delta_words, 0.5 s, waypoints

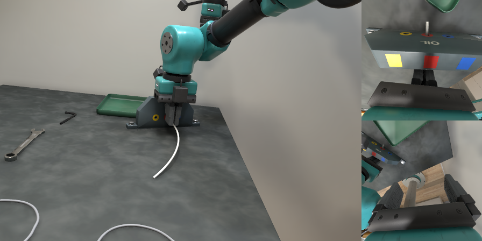R 91 52 987, 0 100 0, 28 0 96, 94. L 5 242 798, -1 100 2, 95 0 31, 3. Camera 1081, 3 29 96, 99 -11 0

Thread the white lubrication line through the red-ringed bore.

R right 0 L left 2 up 1 away 5 tipaway 0 open 20
